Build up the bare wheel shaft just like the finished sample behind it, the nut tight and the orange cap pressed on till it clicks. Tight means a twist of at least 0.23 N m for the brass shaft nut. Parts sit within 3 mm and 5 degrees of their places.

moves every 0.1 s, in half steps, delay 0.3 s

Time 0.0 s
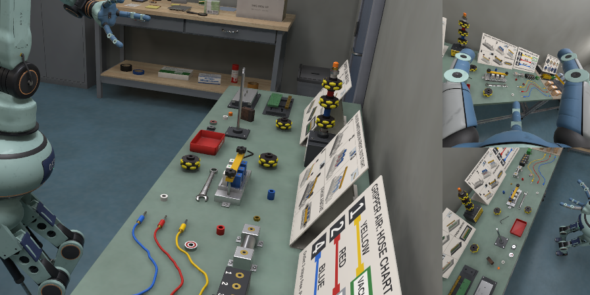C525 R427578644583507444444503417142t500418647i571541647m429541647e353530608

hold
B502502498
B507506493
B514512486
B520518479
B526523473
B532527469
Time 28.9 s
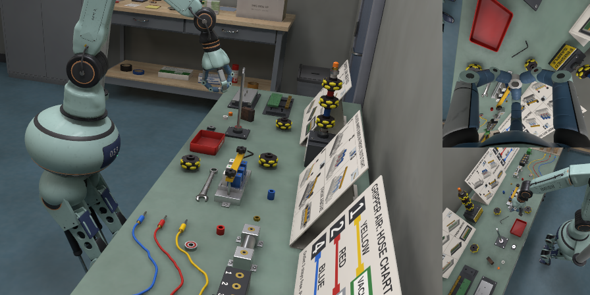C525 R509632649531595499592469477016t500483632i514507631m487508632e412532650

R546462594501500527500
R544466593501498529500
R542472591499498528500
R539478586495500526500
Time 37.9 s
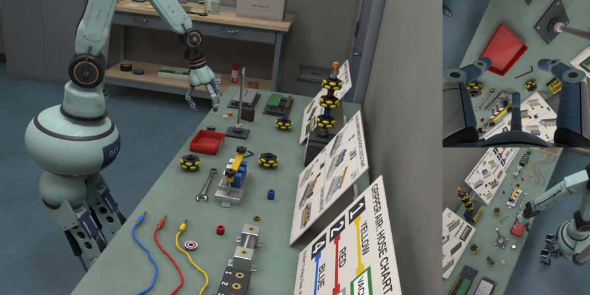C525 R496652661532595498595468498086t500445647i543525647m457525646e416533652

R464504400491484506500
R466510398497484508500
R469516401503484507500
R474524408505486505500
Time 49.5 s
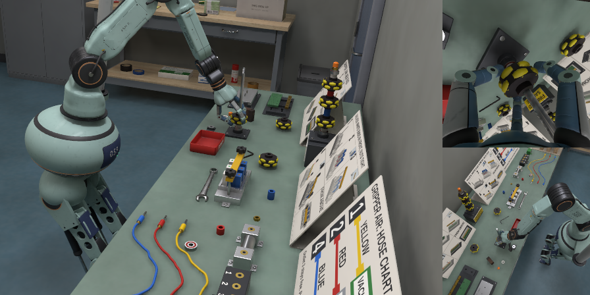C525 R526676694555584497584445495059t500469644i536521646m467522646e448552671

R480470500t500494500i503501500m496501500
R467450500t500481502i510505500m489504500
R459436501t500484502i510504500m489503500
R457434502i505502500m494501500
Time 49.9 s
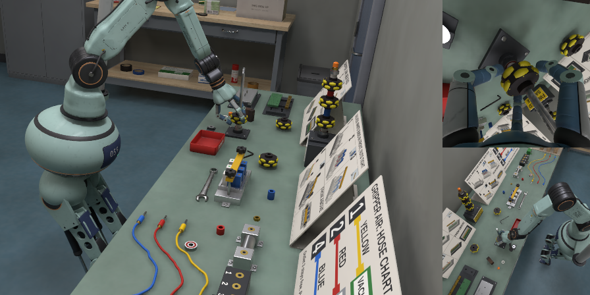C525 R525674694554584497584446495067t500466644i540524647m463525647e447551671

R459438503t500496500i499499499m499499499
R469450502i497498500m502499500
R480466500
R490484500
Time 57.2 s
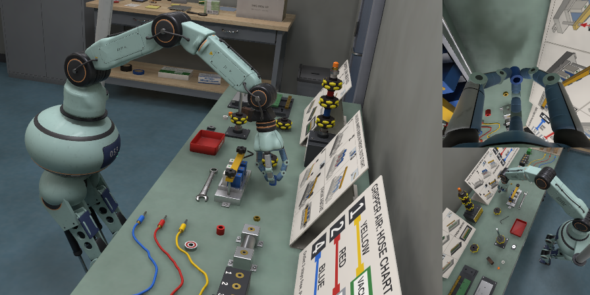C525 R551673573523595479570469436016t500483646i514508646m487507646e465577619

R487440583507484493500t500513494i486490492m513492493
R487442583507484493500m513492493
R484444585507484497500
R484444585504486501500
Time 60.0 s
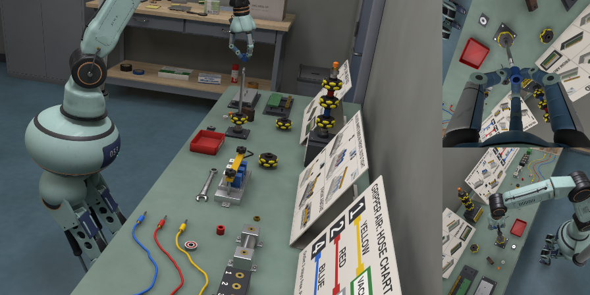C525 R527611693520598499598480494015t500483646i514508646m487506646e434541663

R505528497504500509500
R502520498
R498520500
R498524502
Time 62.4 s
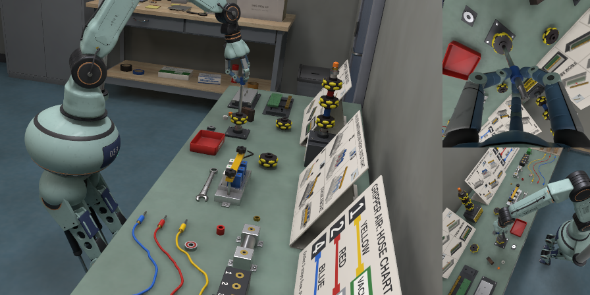C525 R527635693535594499593465494016t500483646i515507646m488507646e433540662

R500584500t501511495i482489490m510494494
R500574500
R500556500t501510496m512496494
R500540500
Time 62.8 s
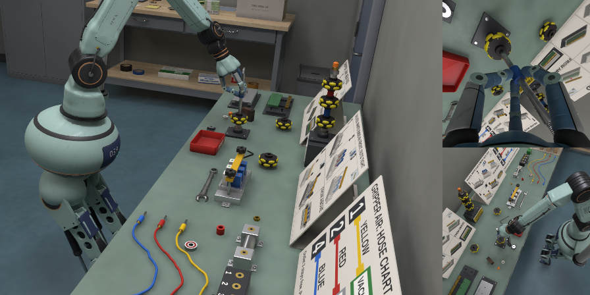C525 R526649693554584497584446495015t500486644i517509647m487504646e433541664

R500530498
R502516500
R502506500t501509496i482487489m513496494
hold
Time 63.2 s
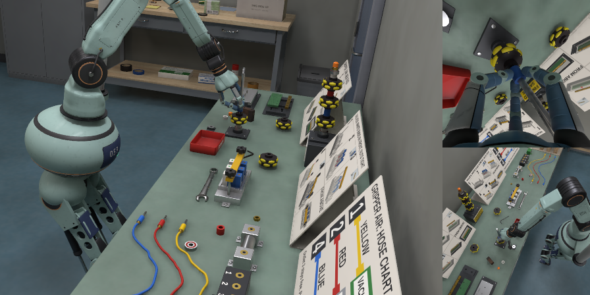C525 R526662693554584496584446495015t500486644i517509648m487505646e441545668

Rt501507496i481487488m513496493
Rt501505498i485490492m510497495
R502504500t500502500i495496498m503499499
R500500500t500499500i501500500m499500500
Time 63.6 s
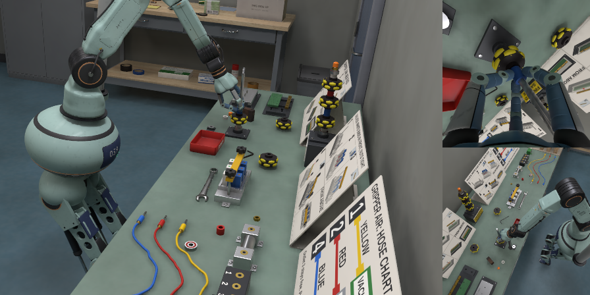C525 R526664693554584496584446495015t500487644i517510648m488506646e441546668

R492488501t500496500i502501500m497501500
R484472501t500494500i504502499m496502500
R469452500t500491502i504502499m491505500
R459436503t500492502i503501499
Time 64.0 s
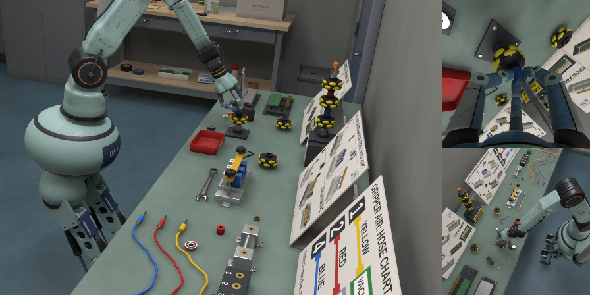C525 R526664693554584496584446495017t500487644i519511648m487507646e441546668

R457434502i501500499m495504500
R461438503t500497501m499502500
R469450502i499500500
R477466502
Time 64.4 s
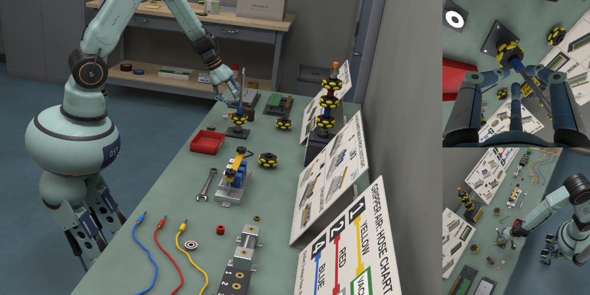C525 R519654693555584496584445495032t500478645i523513647m479511646e432540665

R487482502
hold
hold
R497506483502500502500t500493500i505503499m495503500
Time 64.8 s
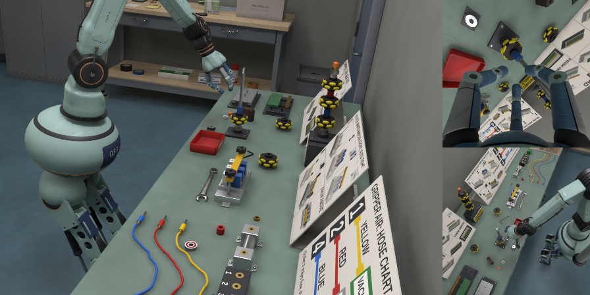C525 R512643694555584496584445495035t500475646i522513647m478513646e421535661

R490510464501500504500t500481500i516509499m485509500
R488514443500500510500t500475500i522513500m478512500
R489516429499500514500t500481500
R492518423499500516500
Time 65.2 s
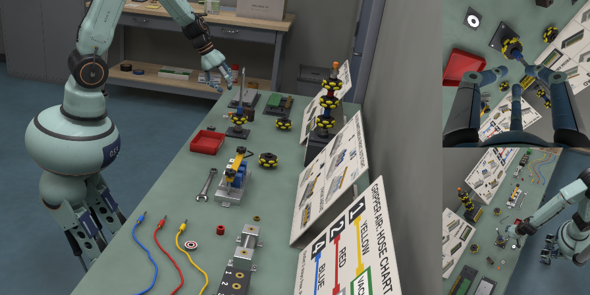C525 R512643693554584497584446495037t500473646i523513647m477514646e420535660

R498518422497500518500i504502500
R507516416494502521500
R517516410492502521500m499501500
R525518407491502517500
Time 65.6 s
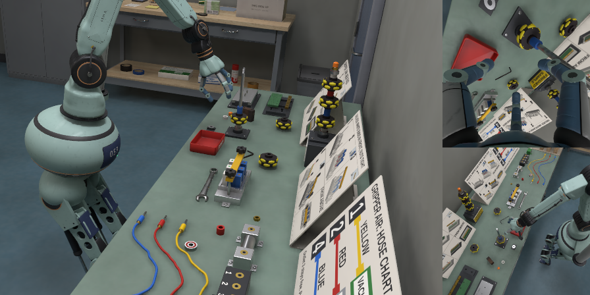C525 R509646678546589497589454495085t500449647i544526647m457525646e419534656

R535516409490502510500
R544514415493502507500
R554514418
R565516424498500502500
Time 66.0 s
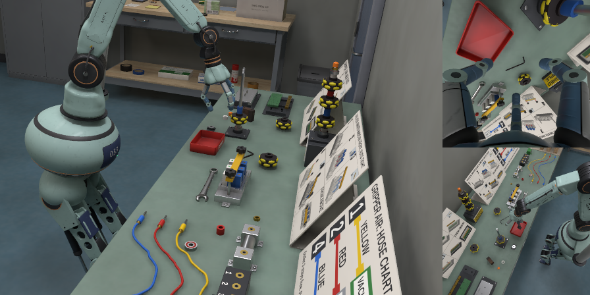C525 R512650658532594492594467495088t500448647i545526647m455526646e425536653

R572516432502500502500
R578520441506498501500
R580524450508498501500
R576534461508500501500
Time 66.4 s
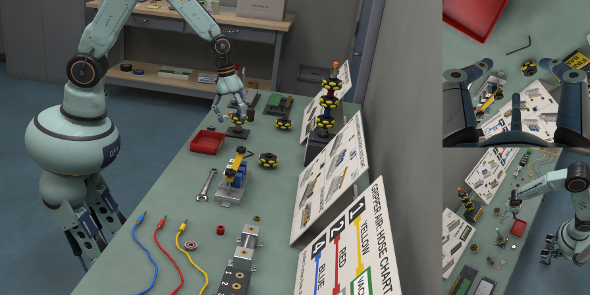C525 R523654640529595489596471496088t500448647i545526647m455526646e436541649

R568542472508500499500
R548540484506498499500
R525532495
R510518500502500498500
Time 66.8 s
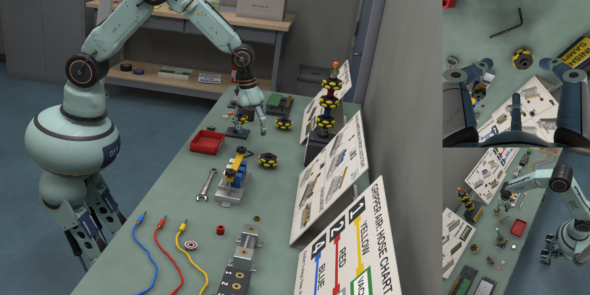C525 R540659629526596495596474495088t500448647i545526647m455526646e451553642

hold
R500500500500500500500
hold
hold
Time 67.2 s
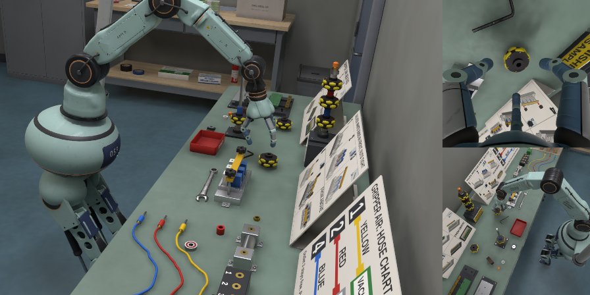C525 R547666627526597499596474494088t500448647i545526647m455526646e458560640

R504514501
R508530499
R514548499
R518556499
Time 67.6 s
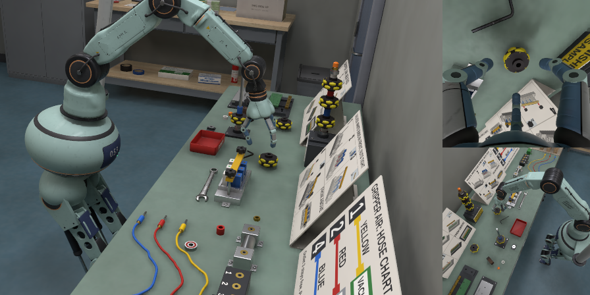C525 R548666627526597499596474494088t500448647i545526647m455526646e458560640

R516556501
R514548499
R508536499
R506524499
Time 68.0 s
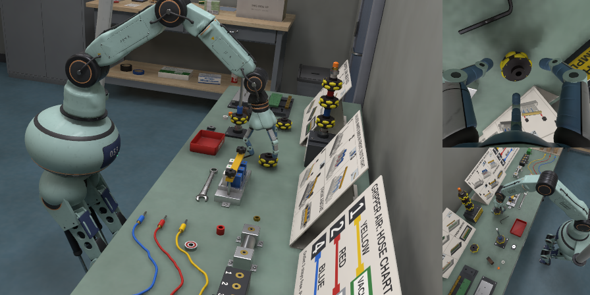C525 R551677627526597499597474494088t500448647i545526647m455526646e463566639

hold
R500502500
hold
hold
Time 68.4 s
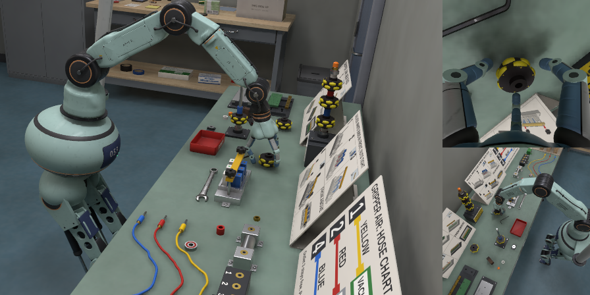C525 R553684627526597499596474494088t500448647i545526647m455526646e467572639

R500502500t500505500i496498500m504497500
R500504500
Rt500505500i496497500m505497500
Rt500505500i496497500m505498500
Rt500505500i496497500m504498500
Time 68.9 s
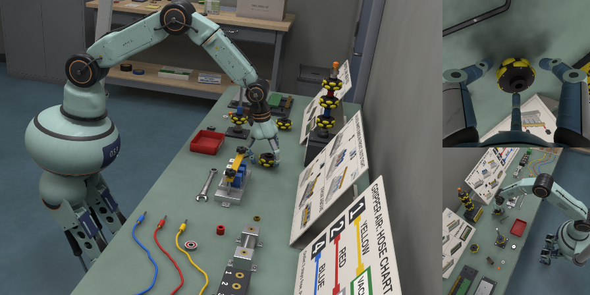C525 R553684627526597499596474494086t500449647i544526647m456526646e468572639

Rt500505500i496498500m504498500
Rt500505500i495498500m504498500
Rt500505500i495498500m504498500
Rt500501500i495497500m504498500
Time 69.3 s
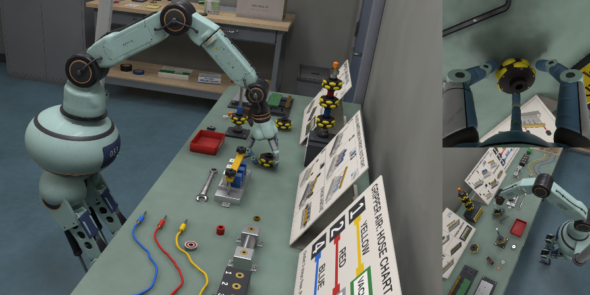C525 R553685627526597499596474494073t500456647i539522647m461522646e468572639

R500498500t500504499i495497499m505497499
R500490500t500511497i487492496m513492496
R500480500t500518495i479488493m521488493
R500470500t500518495i479488493m521488493
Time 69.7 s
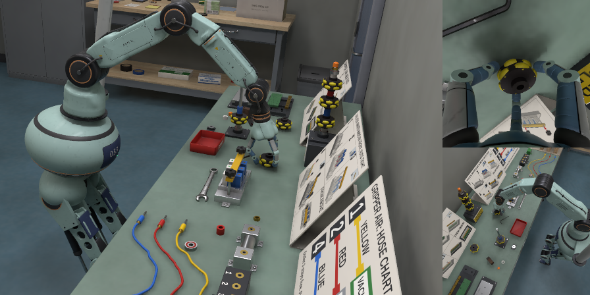C525 R553685627526597499596474494066t500459647i536521647m464521647e468572639

R500462500
R500464500
R500472500
R500484500
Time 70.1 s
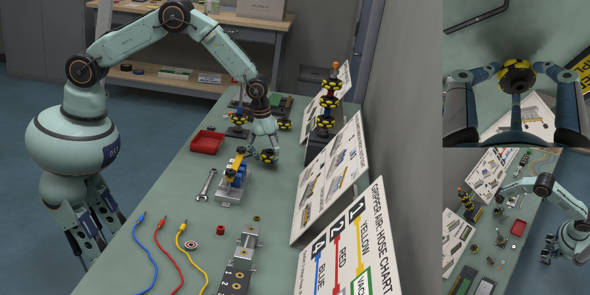C525 R553680627526597499596474494063t500461646i534520646m465520646e466570639

hold
hold
hold
R496484511498500498500t500525491i469482486m531483487
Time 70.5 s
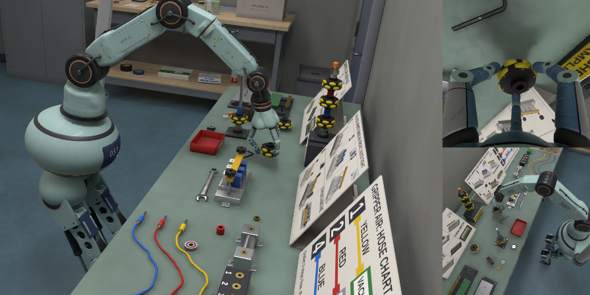C525 R553675627526597499596474494063t500461646i534520646m465520646e464567639

R491464525t500532488i462477480m538478481
R485442540499500496500t500532487i462477479m539478480
R478428553499500494500
R477420559499500492500t500532487
R477418561499500492500
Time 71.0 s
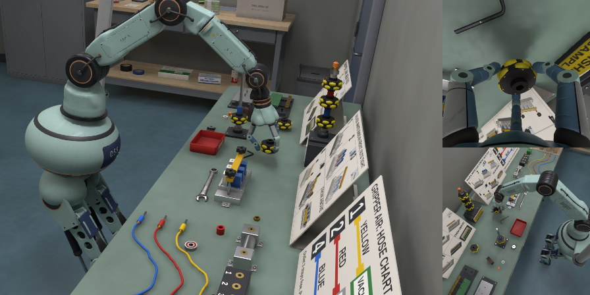C525 R552671629527596498596473495062t500462646i534520646m466520646e462564641

R476416563501500494500
R474418562503500496500
R474418562504500499500
R476416565
